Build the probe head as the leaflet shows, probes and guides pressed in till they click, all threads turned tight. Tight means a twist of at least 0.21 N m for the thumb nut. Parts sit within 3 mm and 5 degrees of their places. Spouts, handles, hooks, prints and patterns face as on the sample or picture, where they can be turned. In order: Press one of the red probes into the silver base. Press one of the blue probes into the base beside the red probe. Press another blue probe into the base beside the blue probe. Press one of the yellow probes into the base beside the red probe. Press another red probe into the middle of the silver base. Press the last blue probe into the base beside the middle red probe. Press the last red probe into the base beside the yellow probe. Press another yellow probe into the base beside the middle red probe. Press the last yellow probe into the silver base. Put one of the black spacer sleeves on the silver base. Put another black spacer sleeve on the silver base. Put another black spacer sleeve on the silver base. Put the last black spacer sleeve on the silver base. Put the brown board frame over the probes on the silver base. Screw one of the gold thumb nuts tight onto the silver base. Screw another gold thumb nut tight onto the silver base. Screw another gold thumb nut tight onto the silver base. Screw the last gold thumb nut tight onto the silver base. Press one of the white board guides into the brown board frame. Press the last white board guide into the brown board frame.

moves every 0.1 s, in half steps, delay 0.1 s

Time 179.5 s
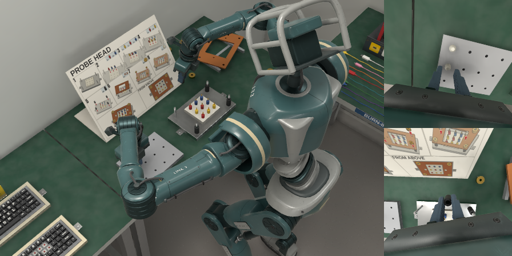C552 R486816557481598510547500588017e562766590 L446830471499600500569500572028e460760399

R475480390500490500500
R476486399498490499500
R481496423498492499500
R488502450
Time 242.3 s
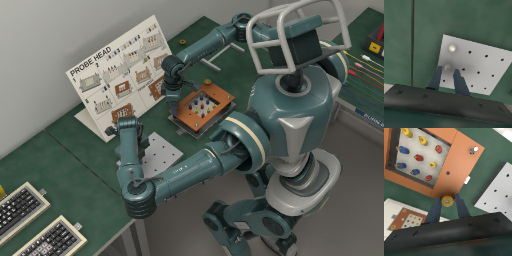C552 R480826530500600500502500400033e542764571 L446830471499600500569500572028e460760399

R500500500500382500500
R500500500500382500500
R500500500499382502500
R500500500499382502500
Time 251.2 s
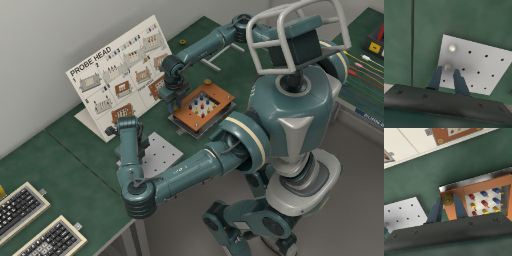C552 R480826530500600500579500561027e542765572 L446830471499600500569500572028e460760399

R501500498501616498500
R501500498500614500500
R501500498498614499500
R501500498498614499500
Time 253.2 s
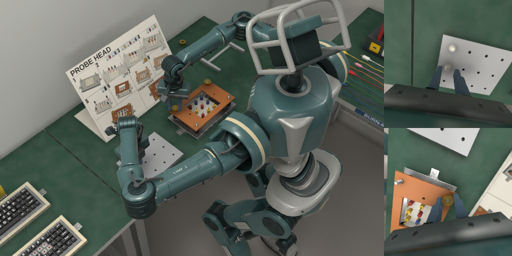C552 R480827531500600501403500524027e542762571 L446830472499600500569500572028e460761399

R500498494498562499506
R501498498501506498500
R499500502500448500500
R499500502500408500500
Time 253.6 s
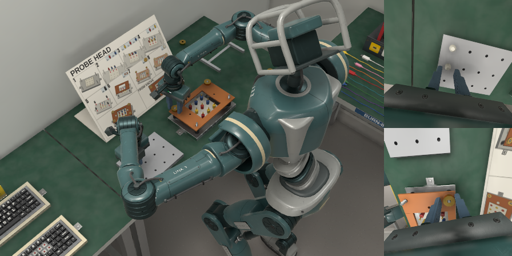C552 R480826530500600500415500553033e542761571 L446830471499600500569500572028e460761399

R500500500500386500500
R500500500500382500500
R500500500499384502500
R500500500499384502500
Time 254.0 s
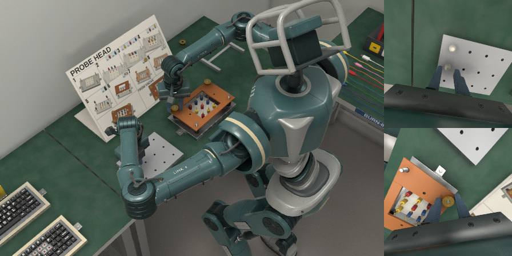C552 R480826530500600500403500477033e542762571 L446830471499600500569500572028e460761399

R500500500499382502500
R500500500500382500500
R500500500500384500500
R500500500500384500500
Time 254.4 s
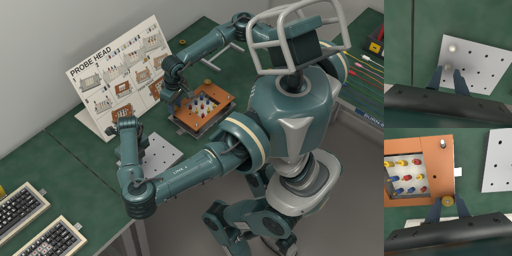C552 R480826530500600500453500412033e542763571 L446830471499600500569500572028e460761399

R500500500499382502500
R500500500499382502500
R500500500499382502500
R500500500500384500500
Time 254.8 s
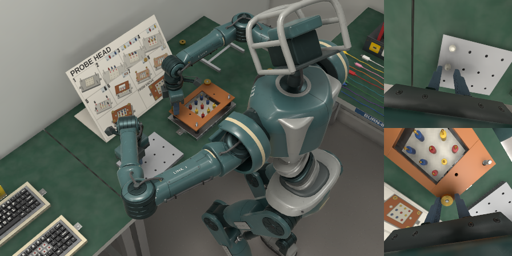C552 R480826530500600500534500406033e542764571 L446830471499600500569500572028e460761399

R500500500500382500500
R500500500499380502500
R500500500499382502500
R500500500499382502500
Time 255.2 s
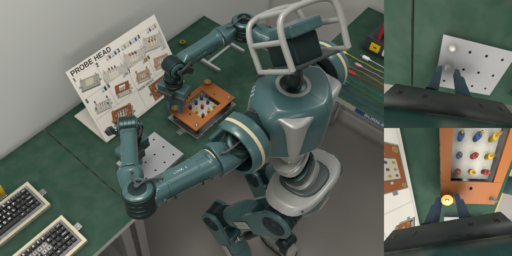C552 R480826530500600500592500462033e542764571 L446830471499600500569500572028e460761399

R500500500500382500500
R500500500500384500500
R500500500500384500500
R500500500499382502500
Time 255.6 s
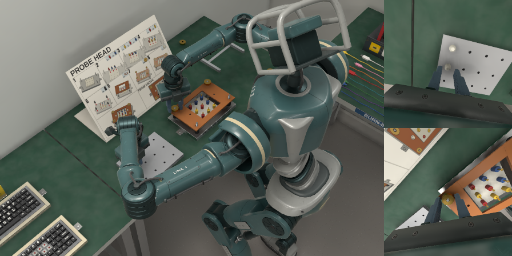C552 R480826530500600500591500542033e542765571 L446830471499600500569500572028e460761399

R500500500499382502500
R500500500499382502500
R500500500500382500500
R500500500502392501467
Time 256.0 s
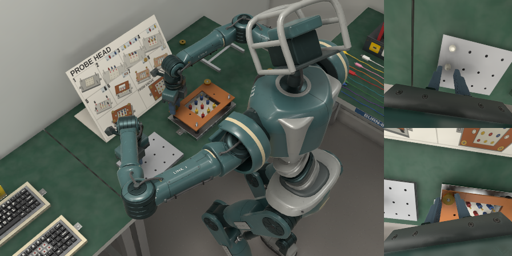C552 R480826530500600499528501596033e542765572 L446830471499600500569500572028e460761399

R500500500500432500500
R501500498500480500500
R501500496500522500500
R501500496500550500500
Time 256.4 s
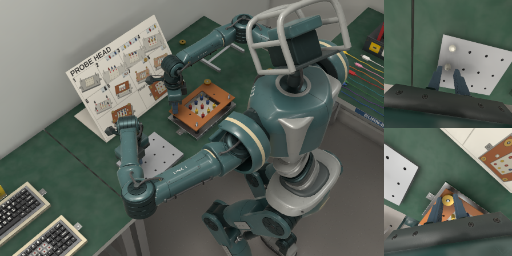C552 R480826531500600500492500600025e542765571 L446830472499600500569500572028e460761399

R501500496498582499500
R501500496498606499500
R501500496500618500500
R501500496498618499500
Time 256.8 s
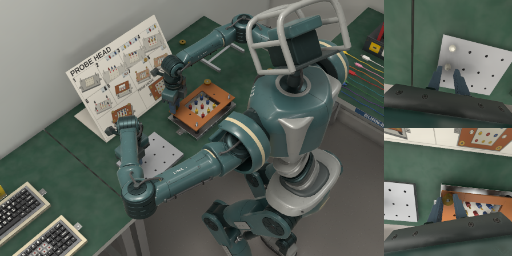C552 R480826531500600500549500587025e542765572 L446830471499600500569500572028e460761399

R501500496498620499500
R501500496498620499500
R501500496499618498500
R501500496499620498500
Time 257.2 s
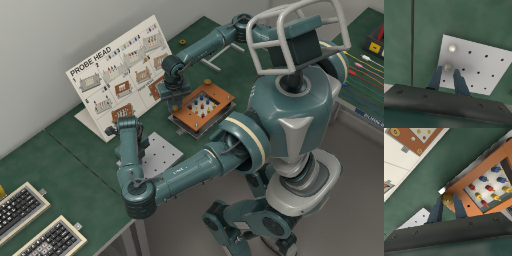C552 R480826531499600500598500522025e542765572 L446830472499600500569500572028e460761399

R501500498499618498500
R501500496499622498500
R501500496499622498500
R501500496499620498500
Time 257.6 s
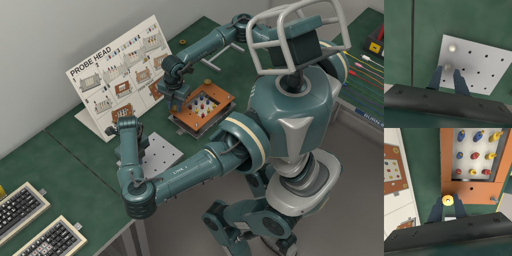C552 R479826531500600500582501442025e542765572 L446830471499600500569500572028e460761399

R501500496499618498500
R501500496498610499500
R501500496498572499500
hold
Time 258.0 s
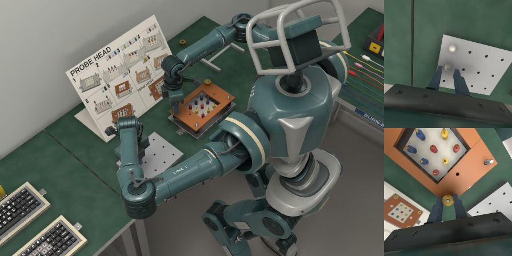C552 R479826531499600501516501401025e542764571 L446830472499600500569500572028e460761399

hold
hold
R501500496498534499500
R501500496498568499500
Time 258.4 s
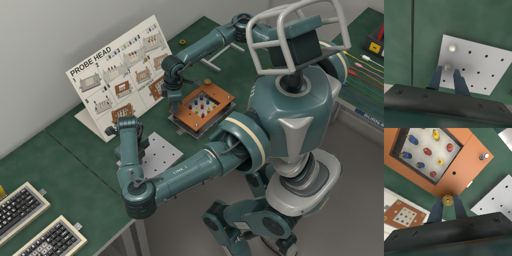C552 R479826531499600501510501401025e542764572 L446830472499600500569500572028e460761399

R501500496499584498500
R501500496499580498500
R501500496498552499500
R501500496500524500500
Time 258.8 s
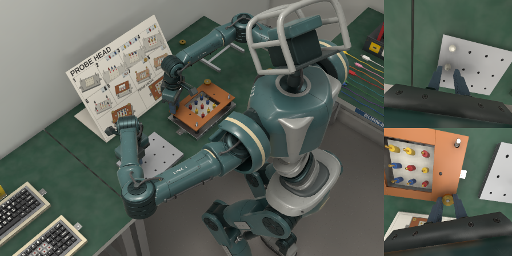C552 R480826531500600501459501409025e542764571 L446830472499600500569500572028e460761399

hold
hold
R501500496498504499510
hold
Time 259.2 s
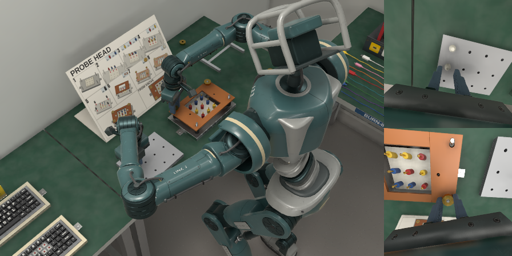C552 R480826531500600501455501411026e542764571 L446830472499600500569500572028e460761399

hold
hold
R499496502 L500498500
R499484502 L500490500
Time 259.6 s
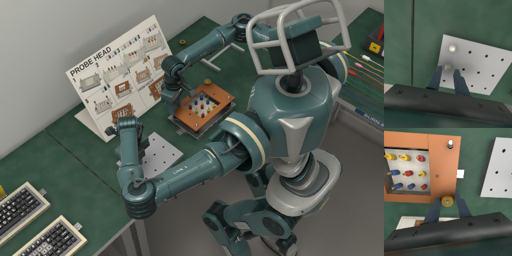C552 R480826530500600500454500411036e542764571 L446830471499600500569500572028e460761399

R499472502 L500482500
R500466500 L500494500
R500470500500494500500 L500512500
R500482500500462500500 L500516500
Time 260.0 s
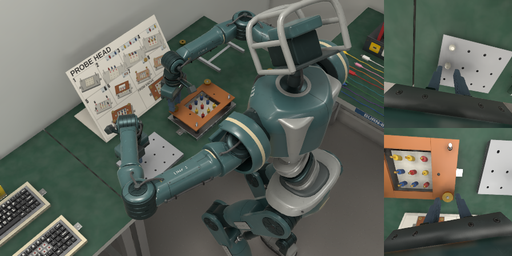C552 R480821530500600500454500411036e542762572 L446828471499600500569500572028e460760398

R500492500500424500500
R500498500499404502500
R500500500499400502500
R500502500499400502500
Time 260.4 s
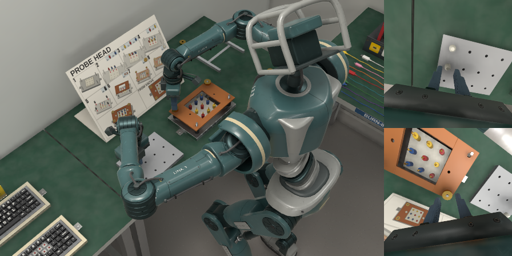C552 R480819530500600500505500400036e542761572 L446830471499600500569500572028e460761399

R500502500500400500500
R500500500500402500500
R501500502502406501507
R505500518502432501500
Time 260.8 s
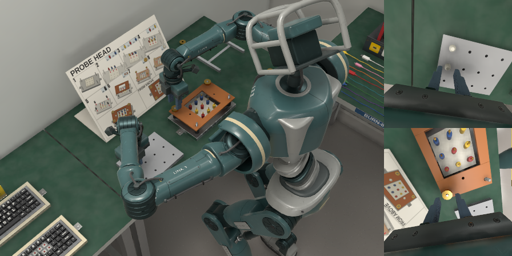C552 R480819530500600500568500427036e542762572 L446830471499600500569500572028e460761399

R509500538502462499500
R515500567505474497500
R522500592507470496500
R524500607510464495500
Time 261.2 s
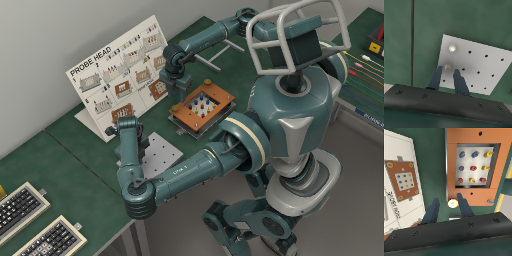C552 R482819540501600503587500451043e545761575 L446830471499600500569500572028e460761399

R524500614512462495500
R522502615511460497500
R520502615511460497500
R515502615511462497500
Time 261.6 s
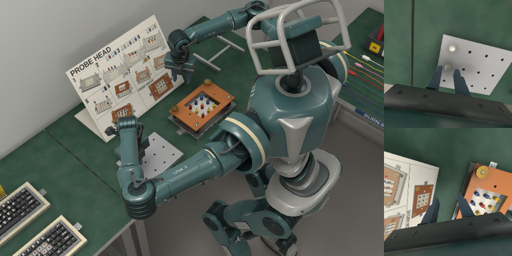C552 R487820564502599511597500477043e554760584 L446830471499600500569500572028e460761399

R512502614513462500500
R511504616513462500500
R509506616513460500500
R503506614512460502500
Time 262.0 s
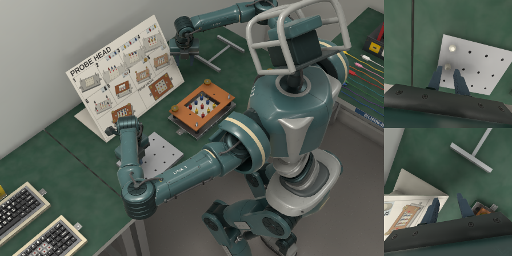C552 R489820588499598520600500504043e563760590 L446830471499600500569500572028e460761399

R499506615511460503500
R496508616511462503500
R493510615513462504500
R491512614513462506500
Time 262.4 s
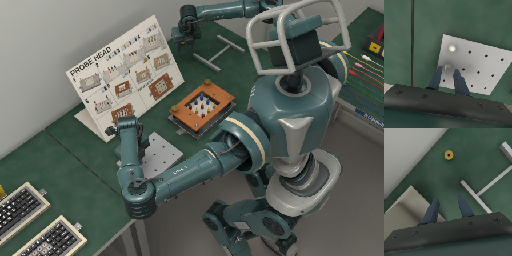C552 R489822611491596526595500531043e568761593 L446830471499600500569500572028e460761399

R489516614513460506500
R490530602511464505500
R493546586509470505500
R494550555505480504500
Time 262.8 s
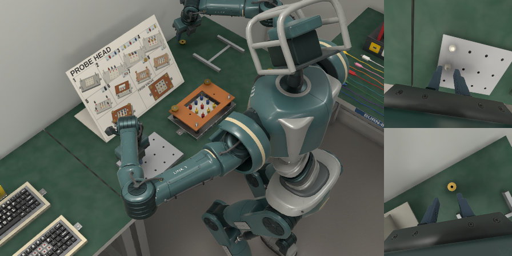C552 R488827634481594530583499555043e569765594 L446830471499600500569500572028e460761399

R494544525
R494524505
R498510499
hold
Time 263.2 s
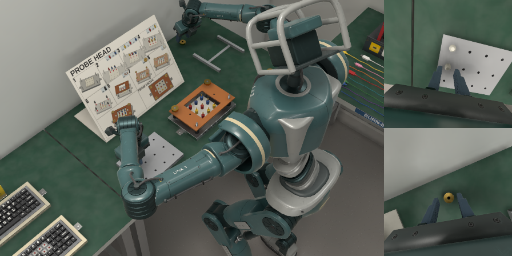C552 R487834639478593530580499560043e566771592 L446830471499600500569500572028e460761399

hold
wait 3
R500512500
R499524502
R499532502
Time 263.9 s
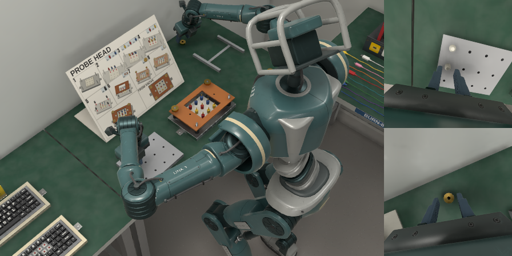C552 R487835639478593530580499560043e566771592 L446830471499600500569500572028e460761399

R500528500
R500516500
hold
hold
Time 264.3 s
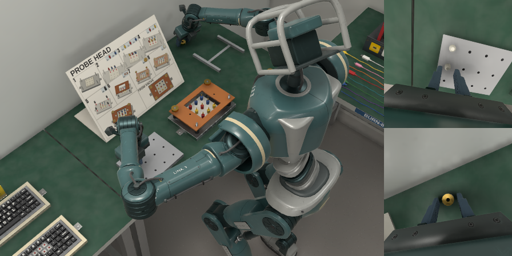C552 R487840639478593530580499560043e565774591 L446830471499600500569500572028e460761399

R501500498499500502460
R500500500499500502460
R502500501500500500460
hold
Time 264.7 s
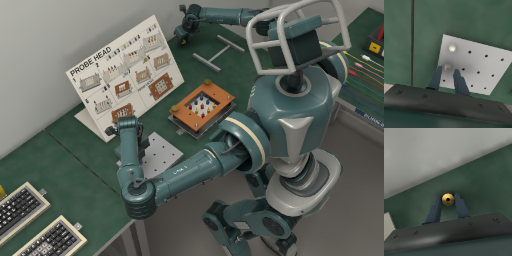C552 R487840639477593530580500560028e566774591 L446830471499600500569500572028e460761399

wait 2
R500498500500498500500
R501484496500494500500
R503468489500490500500
R514458467500482500500
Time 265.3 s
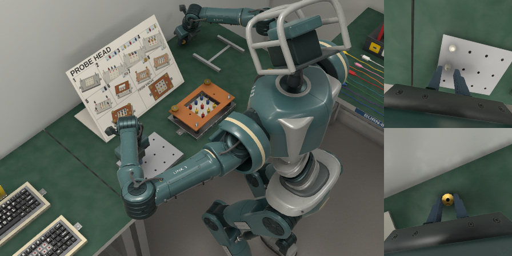C552 R487839639477593529579500562027e567773592 L446830471500600500569500572028e460761399

R526456441500472500500
R539460418500464500500e583462536 L500500500
R543468404500462500500e584466527
R545476399500464500500
